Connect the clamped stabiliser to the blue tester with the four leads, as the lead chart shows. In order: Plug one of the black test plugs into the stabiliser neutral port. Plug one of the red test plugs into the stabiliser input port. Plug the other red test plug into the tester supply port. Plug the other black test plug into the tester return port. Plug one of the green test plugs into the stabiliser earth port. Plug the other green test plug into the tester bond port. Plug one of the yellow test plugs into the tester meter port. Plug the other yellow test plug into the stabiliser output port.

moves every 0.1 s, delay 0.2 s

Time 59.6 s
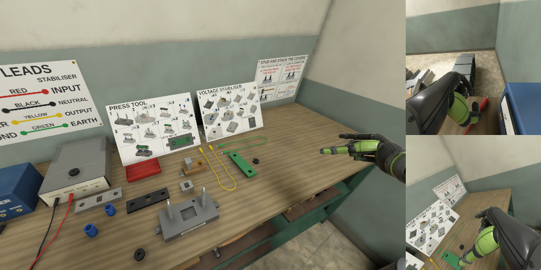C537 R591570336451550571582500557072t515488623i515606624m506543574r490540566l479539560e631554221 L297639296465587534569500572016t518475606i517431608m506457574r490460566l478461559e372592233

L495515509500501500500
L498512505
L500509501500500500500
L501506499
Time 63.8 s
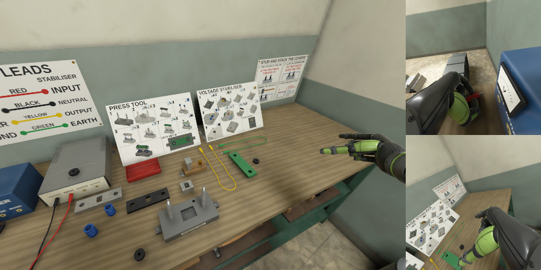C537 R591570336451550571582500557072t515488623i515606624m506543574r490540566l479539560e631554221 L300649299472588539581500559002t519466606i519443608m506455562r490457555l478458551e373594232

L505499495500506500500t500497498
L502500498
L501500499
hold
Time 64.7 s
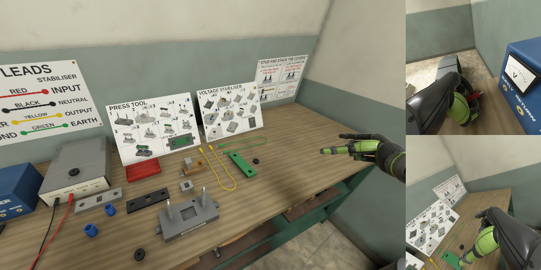C537 R591570336451550571582500557072t515488623i515606624m506543574r490540566l479539560e631554221 L304649296479588543588499547002t519466606i519443608m506455562r489457555l478458550e374593221

L503482499508508480500
L503481500508508481500
L502484500506506486500e495490501
L501490500503503492500
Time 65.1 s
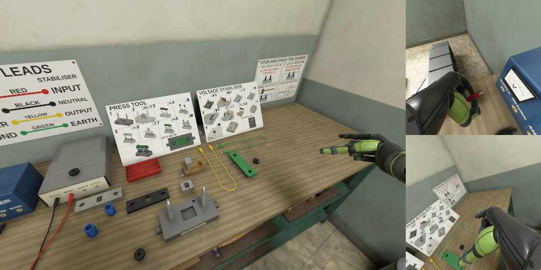C537 R591570336451550571582500557072t515488623i515606624m506543574r490540566l479539560e631554221 L306643296504585552589473537002t519466606i519443608m506455562r489457555l478458550e373590219

L501494501501501497500
hold
L501498500
hold
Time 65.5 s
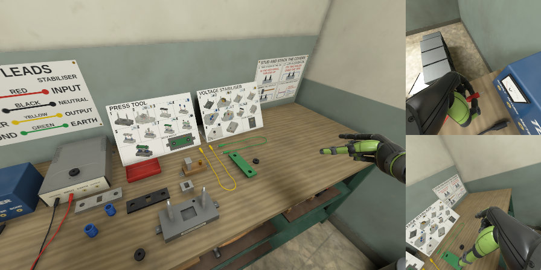C537 R591570336451550571582500557072t515488623i515606624m506543574r490540566l479539560e631554221 L306639296515582555587463532002t519466606i519443608m506455562r489457555l478458550e372587219

hold
L500501504
L499503509501501500500
L498505514
L497506516501500501500
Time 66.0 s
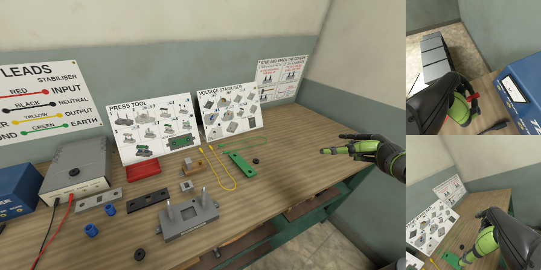C537 R591570336451550571582500557072t515488623i515606624m506543574r490540566l479539560e631554221 L306640297515582555587463532002t519466606i519443608m506455562r489457555l478458550e372587220

L497503516501500501500
L497501513
L496499510
L497499508
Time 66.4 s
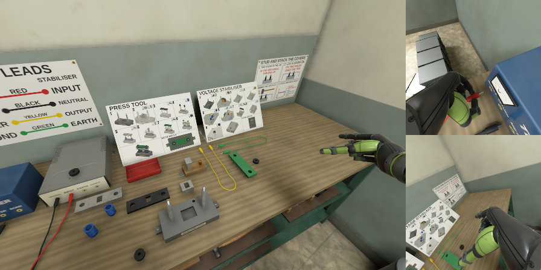C537 R591570336451550571582500557072t515488623i515606624m506543574r490540566l479539560e631554221 L305642303515582556587463531002t519466606i519443608m506455562r489457555l478458550e371587226

L497499507
L498498506
L499498504
L499498503
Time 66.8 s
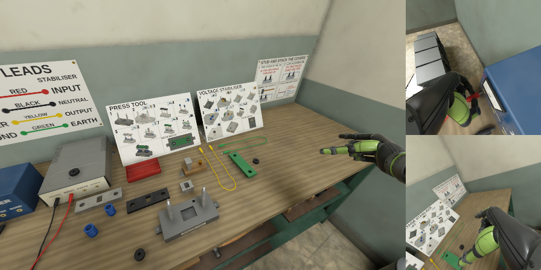C537 R591570336451550571582500557072t515488623i515606624m506543574r490540566l479539560e631554221 L303642307515581556587463531002t519466606i519443608m506455562r489457555l478458550e370586231

hold
Lt501496498i501507496
Lt501495498
Lt501493497i502509495
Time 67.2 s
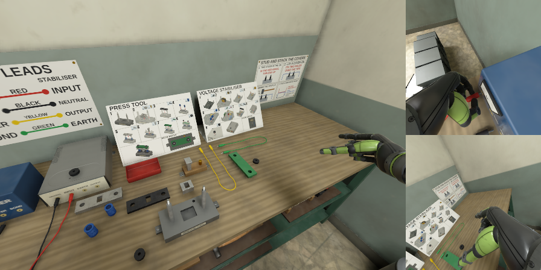C537 R591570336451550571582500557072t515488623i515606624m506543574r490540566l479539560e631554221 L302642308515582556587463531002t519466606i519443608m506455562r489457555l478458550e369586233

Lt501490495i502511493m500500501r500500501l501500501
L501498502t502483490i503518487
Lt503478487i505522483
L500497503t503479488
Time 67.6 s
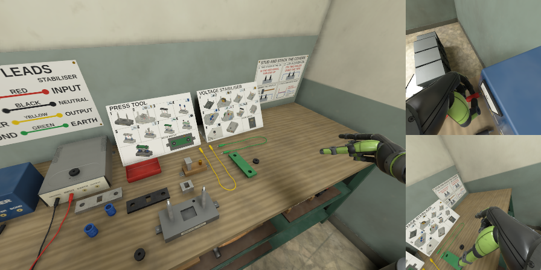C537 R591570336451550571582500557072t515488623i515606624m506543574r490540566l479539560e631554221 L302642308515582556587463531002t519466606i519443608m506455562r489457556l478458551e369586233

L500497505t503478487i505523483
L499496508
L499496509i506523482r500500499
L499496509
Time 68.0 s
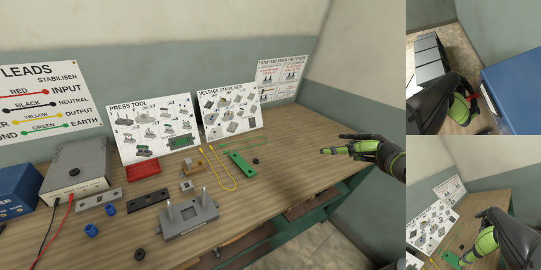C537 R591570336451550571582500557072t515488623i515606624m506543574r490540566l479539560e631554221 L302643309515582556587463531001t518465605i518443608m506455563r490457557l478458551e369586234

L499496510
L499496510
L499496510
hold
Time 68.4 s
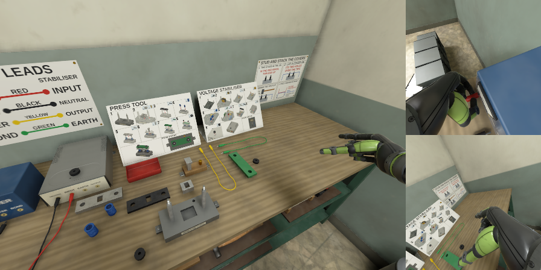C537 R591570336451550571582500557072t515488623i515606624m506543574r490540566l479539560e631554222 L301643311515582555587462532000t517464605i518443608m506455563r490457556l478458551e369585237

L499496510
Lt504478486i505523483m500500499
hold
hold
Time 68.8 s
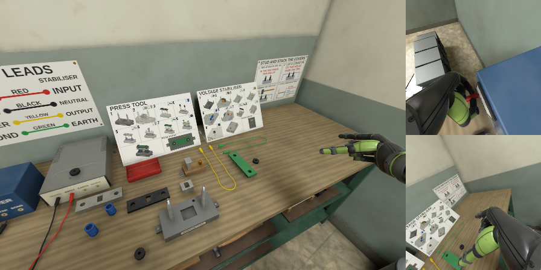C537 R591570336451550571582500557072t515488623i515606624m506543574r490540566l479539560e631554222 L301643311515582556587463532000t516464605i518443608m506455563r490457556l478458551e369585238

hold
L501496504
L502497501
L503497499e499498493
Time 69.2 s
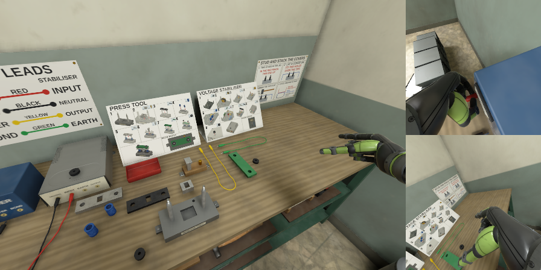C537 R591570336451550571582500557072t515488623i515606624m506543574r490540566l479539560e631554222 L301643312515582556587462532000t517464605i518443608m506455562r490457556l478458551e369585238

L503497497e499498493
Le500499496
hold
hold
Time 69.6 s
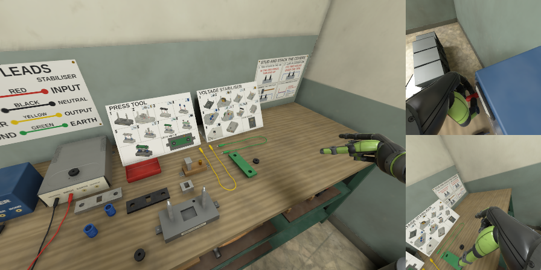C537 R591570336451550571582500557072t515488623i515606624m506543574r490540566l479539560e632554221 L302642310515581556587463531000t518464606i519443609m506455562r490457556l478458551e369584234

hold
L501498499 B500500500
hold
hold
hold
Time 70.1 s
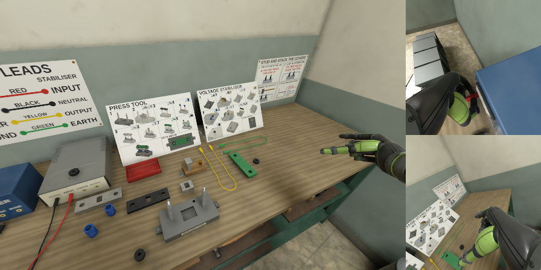C537 R591570336451550571582500557072t515488623i515606624m506543574r490540566l479539560e631554221 L302642310515582556587463531000t518464606i519443609m506455562r490457556l478458551e369584235

hold
Li506524481
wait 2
Lt502484490i504518488
Lt500495497i501506497
Lt500501500i500499500
Lt500504501i500497500
Lt500505501i499494499m500500501r500500501
Lt499510500i499491499m500501505r500502503l500501504
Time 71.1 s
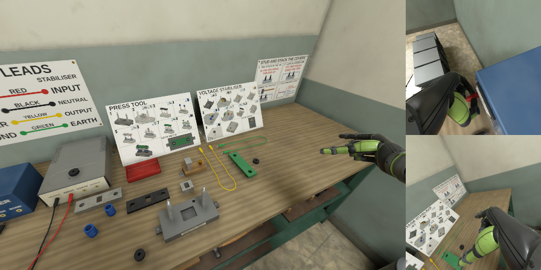C537 R591570336451550571582500557072t515488623i515606624m506543574r490540566l479539560e631554221 L301642310515581556587463531002t518465606i518441609m506455562r490457556l478458551e369584235

Lt500506501i499493499m500501506r500502506l500501503
Lt500502500i500497500m500500506r500501504l501502505
Lm500500506l501501504
Li500501500m500500505r500500502l501501504
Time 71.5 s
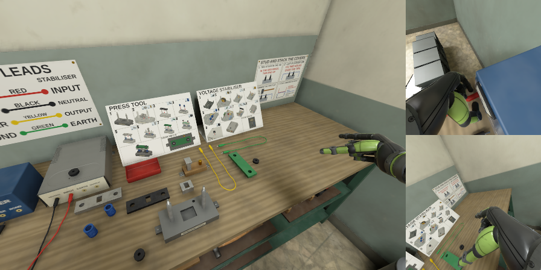C537 R591570336451550571582500557072t515488623i515606624m506543574r490540566l479539560e631554221 L301642310515581556587463531015t517474607i517433608m506456568r490459561l478460554e369584235

Lm500501504r500500502l500500502
L502498498r500500502l500500502
L503496497r500500502
L503493495r500500502
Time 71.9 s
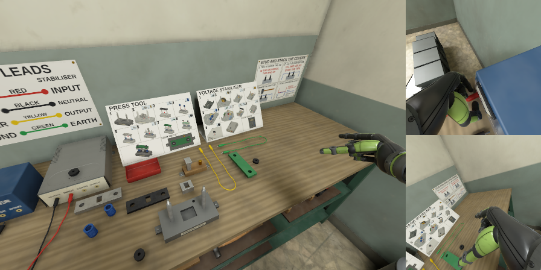C537 R591570336451550571582500557072t515488623i515606624m506543574r490540566l479539560e631554221 L302642310515581556587463531013t518473607i517433608m506457574r490459564l478461559e369584234

L504487494
L506480489501500501500
L508472486501499502500
L509463486503498503500
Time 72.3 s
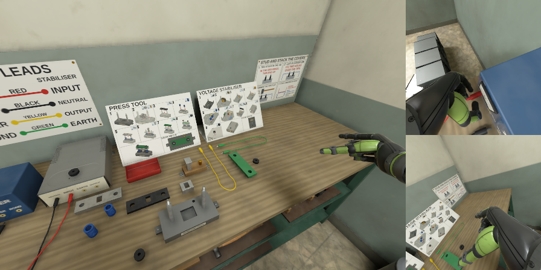C537 R591570336451550571582500557072t515488623i515606624m506543574r490540566l479539560e631554221 L303638308515581556588463531013t518473607i517433608m506457574r490459565l478461560e369584231

L510456488505498505500
L511452491507497508500
L511450495507497509500e506502480
L514452499506497510500
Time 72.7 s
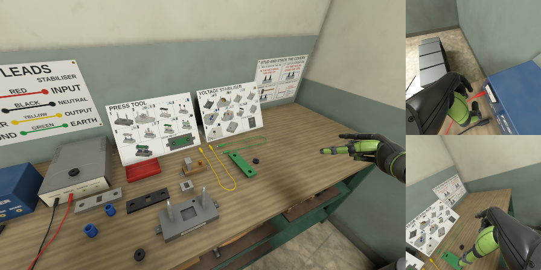C537 R591570336451550571582500557072t515488623i515606624m506543574r490540566l479539560e631554221 L306622302508579561589467531013t518473607i517433608m506457574r490459565l478461560e371585221

L518458501505498510500
L523472501503498509500
L526488501501499508500
L526508502498500507500
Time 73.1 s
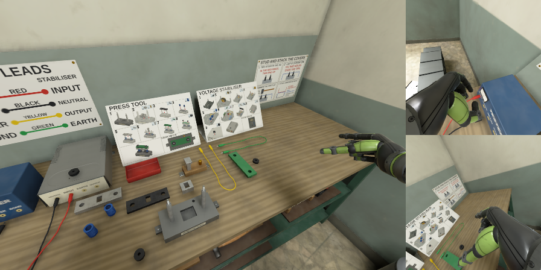C537 R591570336451550571582500557072t515488623i515606624m506543574r490540566l479539560e631554221 L312602302493573568592478533013t518473607i517433608m506457574r490459565l478461560e373587214

L523526502494501506500e505503491
L517539502491501505500e502500495
L511547502489501504500e500500501
L507547503489501503500e498500507
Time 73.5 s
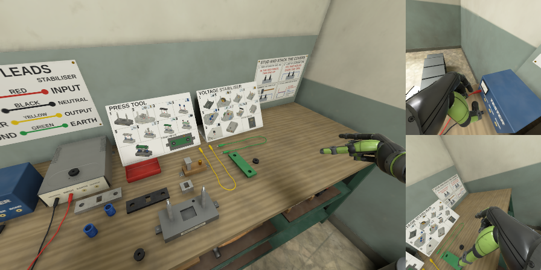C537 R591570336451550571582500557072t515488623i515606624m506543574r490540566l479539560e631554221 L322609302485576563593490534013t518473607i517433608m506457574r490459565l478461560e376589209

L505542503489500501500e495499511
L504534503491500500500e495499512
L503525504493500500500e495498511
L501514504496500500500
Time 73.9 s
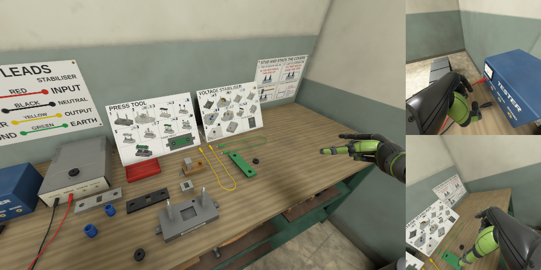C537 R591570336451550571582500557072t515488623i515606624m506543574r490540566l479539560e631554221 L325629302483585550594498535013t518473607i517433608m506457574r490459565l478461560e375589211

L500507503
L500503502
hold
hold
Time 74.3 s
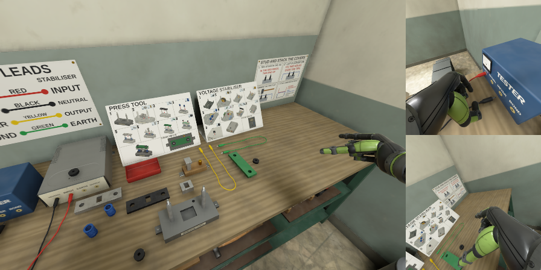C537 R591570336451550571582500557072t515488623i515606624m506543574r490540566l479539560e631554221 L325635304483587546594500535013t518473607i517433608m506457574r490459565l478461560e374589215

L500500501
L499503503
L498506506499501500500
L496511511499502500500
L494516514500502500500
